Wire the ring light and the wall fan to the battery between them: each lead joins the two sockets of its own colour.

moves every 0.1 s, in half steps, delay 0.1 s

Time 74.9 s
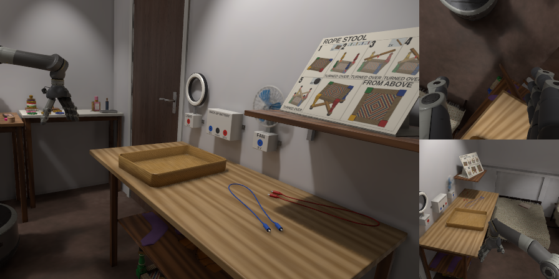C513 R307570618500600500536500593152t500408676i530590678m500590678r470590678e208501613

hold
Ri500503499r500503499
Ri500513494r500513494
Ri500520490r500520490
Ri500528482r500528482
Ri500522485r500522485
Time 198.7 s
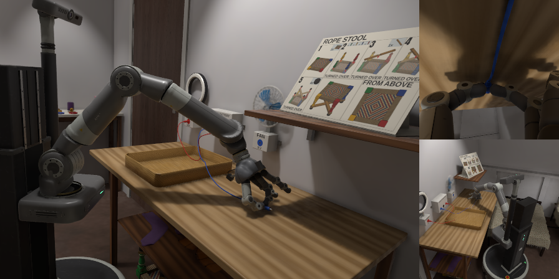C513 R551604471549581468568487572005t500483658i530617664m500511660r470618662e428507495

R420490467i500498502m500490495r500492506
R414492468500498500500t500507496i500494504m500489494r500492505
R425488485501492502500t500508496i500496503m500488494r500493504
R445480511501482502500i500497502m500487493r500494503
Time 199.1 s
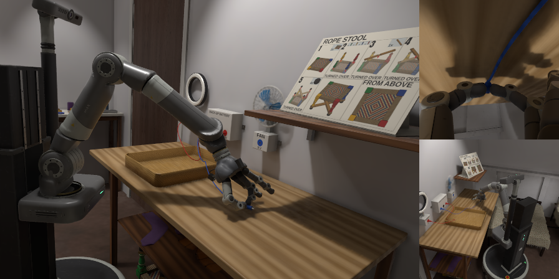C513 R536602465551580468567487573005t500483658i530613667m500511660r470609669e416500495

R470472542504472502500t500509495i500497502
R489464563504464502500i500498501m500486492r500499501
R500458579504456502500t500510494m500485491r500501500
R507454589507454503500i500499500r500502499
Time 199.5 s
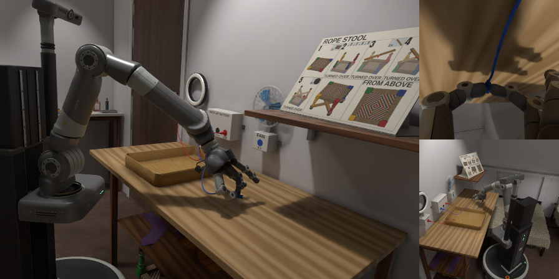C513 R530596475556581482548486587005t500483658i530610669m500511661r470605671e404495492

R509454590507452503500t500511494i500498501m500484490
R512454590507452503500m500483490
R512454590507452503500t500512493i500498501m500483489
R511454592506452506500
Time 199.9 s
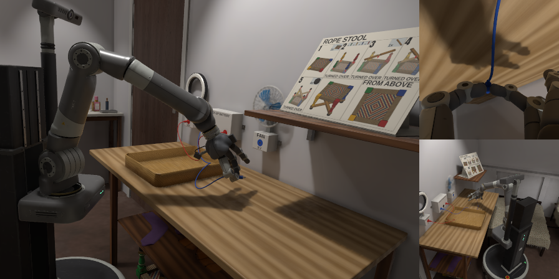C513 R531586495557582505515483597005t500483659i530608669m500511661r470607670e400494489

R511454592506452506500t500512492i500498501m500481488r500499501
R512454590505452504500
R512454590505452504500t500513492i500498501m500480487r500498501
R512454590506452506500
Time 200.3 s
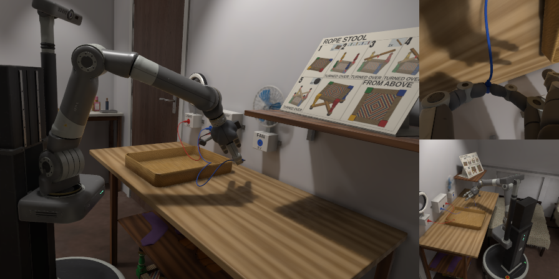C513 R533576516548584526481481596005t500483659i530606670m500511661r470606671e403495486

R512456590506452506500t500514491i500498501m500478486r500498501
R517460590505454504500
R527474583503464505500t500515490i500498502m500477484r500498501
R537488577502472503500
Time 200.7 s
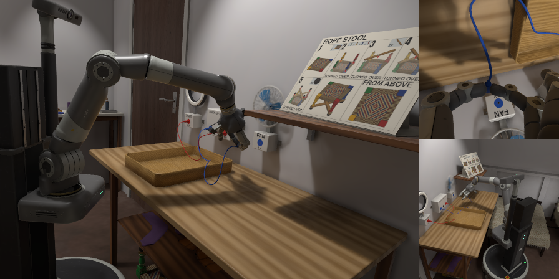C513 R536566538531584544448477582005t500483659i530604671m500511661r470604672e419503484

R545504564501482502500t500516489i500496502m500476483r500497502
R548514550t500515490i500496502m500477484r500495503
R539514534502498499500t500517489i500496502m500475482r500494503
R525510519t500515490i500495502m500477484r500494503
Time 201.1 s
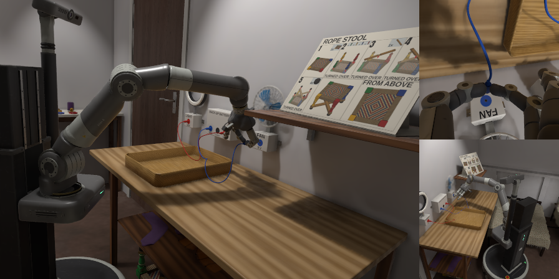C513 R546568549526585546441476577004t500483659i530600674m500511661r470599674e433512487

R510504508i500495502m500478485r500495502
Rt500511492i500494503m500482489r500494502
Rt500510494i500496502m500485491r500496502
Rr500499501
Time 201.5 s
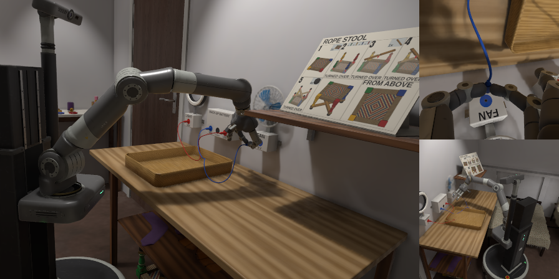C513 R547569550527584547441476577004t500483659i530595676m500511661r470593677e435513488

R502500499i500499500r500501500
R507498503
R512498507
R521498513
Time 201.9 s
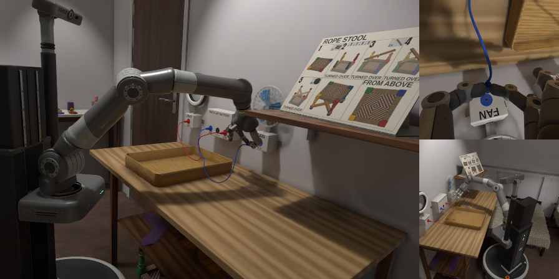C513 R548569551527584547441476577004t500483659i530593677m500511661r470594677e435514488

R527496516
R527496516
R523498513500500500500
R517498511
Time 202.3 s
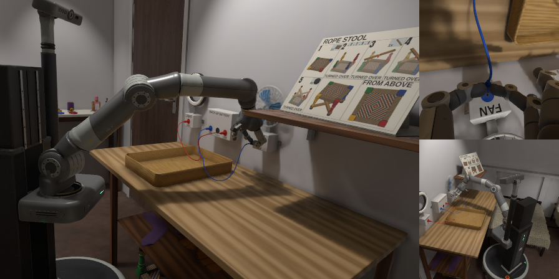C513 R553568554526584547441476577004t500483659i530593677m500511661r470594677e441518492

R511500509
R507498507
R508500504
R507500503
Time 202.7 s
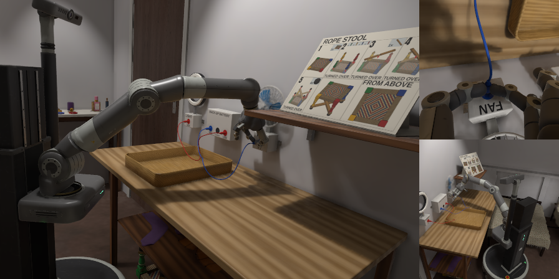C513 R556568556526584547441476577004t500483659i530593677m500511661r470594677e444522494

R502498503
R502500503
hold
R503500501
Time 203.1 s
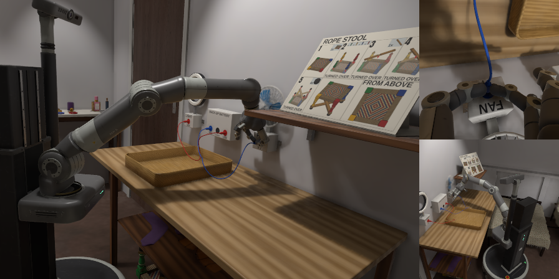C513 R556568557526584547441476577005t500483659i530593677m500511661r470594677e445523495

R503498501
R504500502499500498500
R502500503498500497500t500512492i500502500m500482489r500501499
R502500503490500492500t500514491m500480487
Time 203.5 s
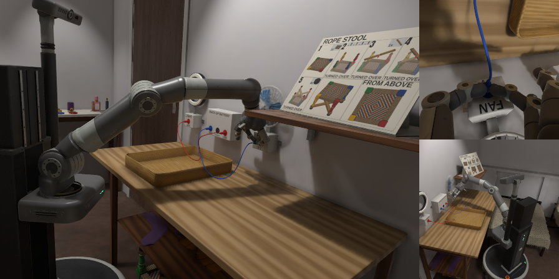C513 R557568557527584546441477577005t500483659i530593677m500511661r470594677e445523495

R502500503484500487500t500515490m500477485
R502498506480500484500t500517488m500474482
R502500506479500483500t500519487i500500499m500472480
R503500505481500486500t500520486m500471478
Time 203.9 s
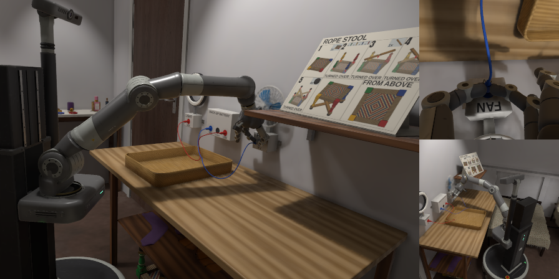C513 R557568557535586536439491579005t500483659i530595677m500511661r470594676e442519498

R502498503487500492500
R502500503494500494500
hold
hold
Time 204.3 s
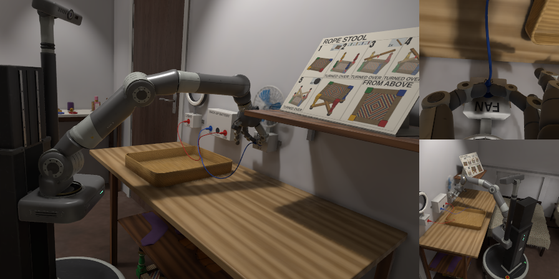C513 R557568557540587529439501579004t500483659i530595676m500511661r470595676e438516500

Rt500515490i500499500m500477485
R501500502t500505497i500499500m500491496
R500500500t500499500i500501500m500501500
R496500498498500501500t500498500i500501500m500502500
R492502496498500504500t500496500m500504500
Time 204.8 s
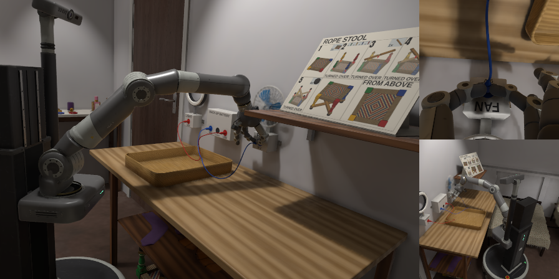C513 R557568557540587529439502579005t500483659i530595676m500511661r470595676e438516500

R491502494494500506500t500495500m500505500
R491506494492500510500t500495500i500514493m500506500r500514493
R491508494489500512500t500498499i500520489r500517491
R496508493488502515500t500500499i500520488r500521488
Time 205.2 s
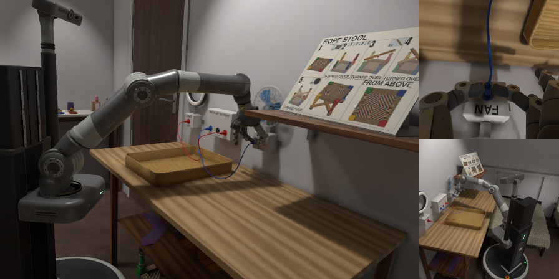C513 R555569556536589526439502579014t500479659i530598675m500516661r470597675e439517502

R496506498490502514500i500515489m500501499r500517488
R497506499494500509500i500511491r500513490
Rt500501500
hold
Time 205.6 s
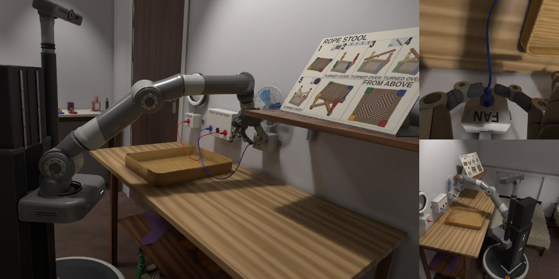C513 R554570555528594520439502579016t500479658i530620661m500518660r470619662e444523507

Ri500502498r500505496
Rr500505496
Ri500501499r500503497
Rt500505500m500495500
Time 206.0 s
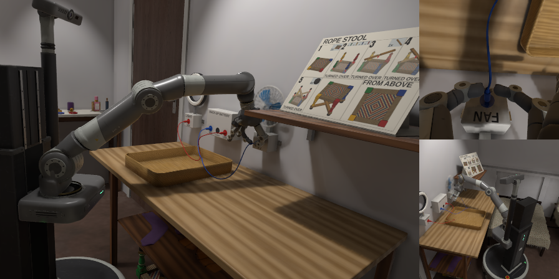C513 R554570555528594520439502579016t500479658i530624657m500518660r470624657e444523507

hold
hold
Rt500504500m500495500
Rt500504500m500495500
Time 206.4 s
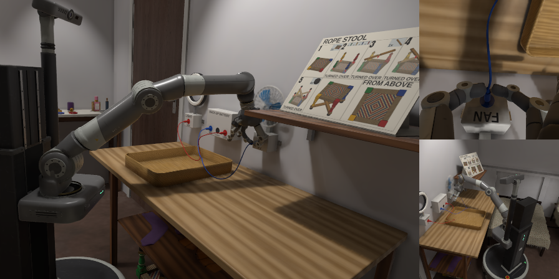C513 R554570555528594520439502579008t500483658i530624657m500514660r470621660e444523507

Rt500499500m500495500
Rm500495500
Rt500504498i500499501m500494497r500503497
Rt500512493i500495504m500484489r500499500
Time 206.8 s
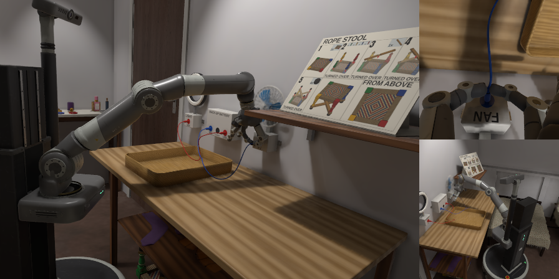C513 R554570555528594520439502579003t500483658i530624657m500509661r470621660e444523507

Rt500519488i500493506m500475481r500496503
Rt500520487i500492506m500473479r500494505
R498498504i500492506r500495504
Ri500492506r500496503
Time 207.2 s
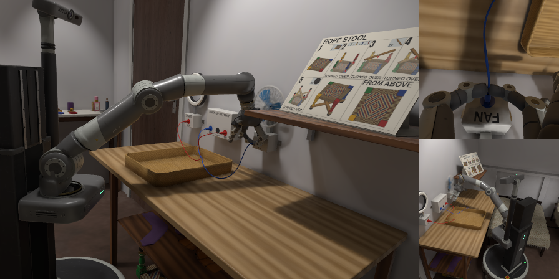C513 R554570555528594520439502579000t500485658i530618662m500508659r470614666e444523507

Rt500519487i500492505r500496502
Ri500492505r500497502
Ri500492505m500473480r500498501
Ri500492505r500495503
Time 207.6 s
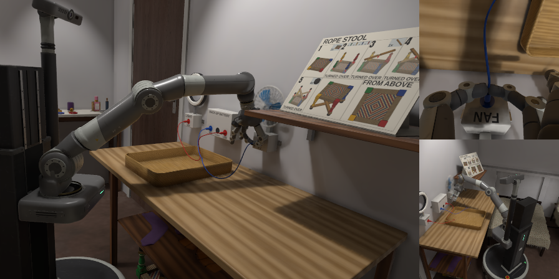C513 R554570555528594519439502579000t500486658i530609668m500508659r470609670e444523507

Ri500492504r500495503
Rt500520487i500491504r500495503
R501498502
R503496505
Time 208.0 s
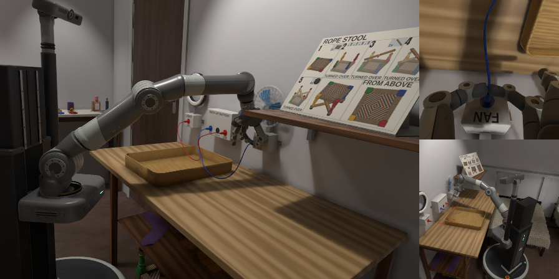C513 R554570555528594519439502579000t500486658i530599674m500508659r470604672e444523507

R506496508494500494500
R507498510485498488500i500498501r500498501
R507498510480498484500
R508496512479498483500
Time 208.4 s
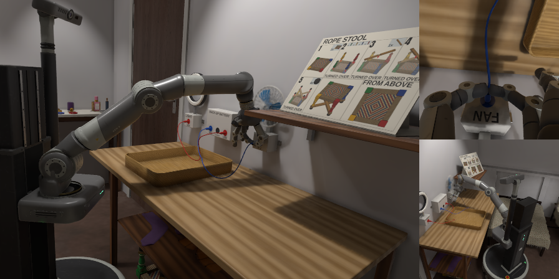C513 R555570555531594514439508579000t500486658i530595675m500508659r470603673e443523509

R508496512478500481500
R511496512478500481500r500498501
R512496514483498485500
R511496512492498491500
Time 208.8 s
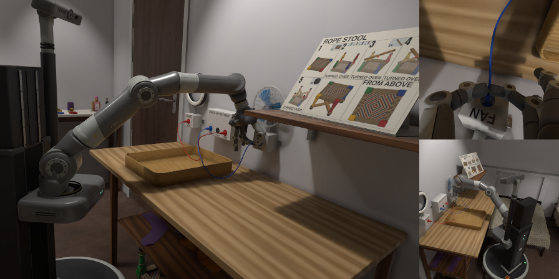C513 R555570555542591499442527577000t500486658i530594676m500508659r470601674e438518513

R511496512
hold
hold
R507496510t500516492i500503499m500477486r500501499
R504496507t500495508i500512494m500501506r500511493
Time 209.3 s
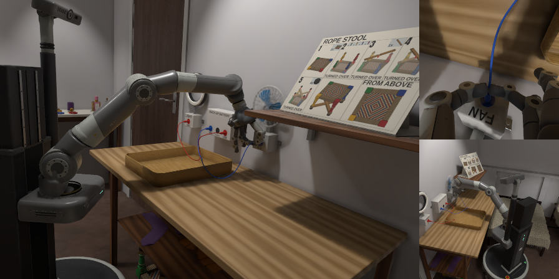C513 R555570555545589496443532575000t500486658i530594676m500508659r470600675e436517514

R501498504499498498500t500466517i500522488m500530516r500520487
R499500503t500459516i500521487m500544516r500521485
R500500500501498502500t500457510i500516489m500549512
R492490496505500504500t500475503i500512491m500531505r500506495
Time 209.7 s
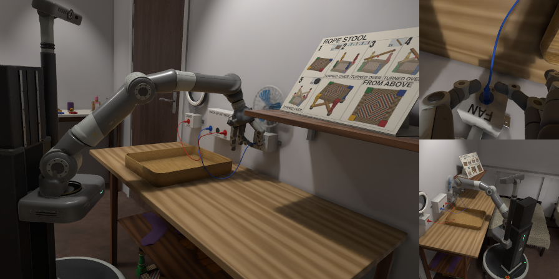C513 R555570556546589497442533575042t500465673i530613666m500530674r470618663e435516514

R486478490512500507500m500513501r500503497
R479472490518500512500t500497499m500503501
R469462479521498517500t500500499r500504496
R458454473524498518500
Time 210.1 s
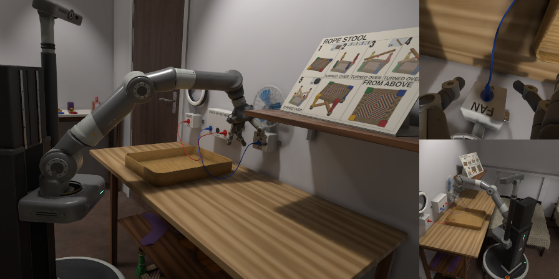C513 R552566555541591504441523577096t500439676i530624657m500559678r470621660e435515510

R446450462523500516500
R435450452519500514500
R427456445511498509500
R425462442
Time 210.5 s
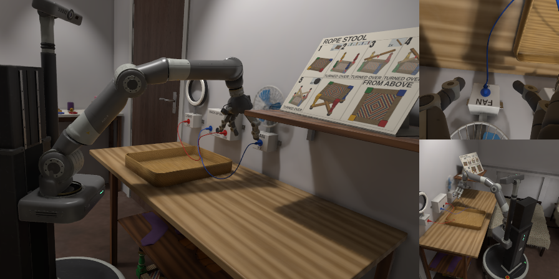C513 R541556547530593519438504579095t500440676i530625657m500559678r470624657e428508500

R430468446501500504500
R440472453
R459482467
R472490480
